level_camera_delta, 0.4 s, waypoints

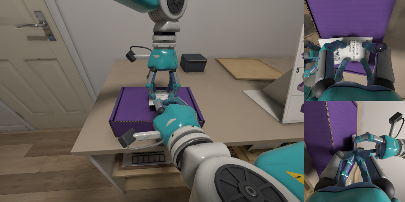R 30 194 203, -16 31 94, 70 -64 33, 0, tips 0 -5 122, 6 0 123, 0 6 122, -6 0 124. L 31 208 277, 0 98 -20, -70 14 70, 52, tips 0 33 123, 33 0 123, 0 -33 123, -32 0 123. Base. Head 0 41. Camera 306, 0 66 75, 100 0 0

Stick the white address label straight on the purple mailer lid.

R500498501501500500501t500517488i476501483m500479485r525501482 L499504500500500501501t500500501i500500500m500500501r499500501 B500500500
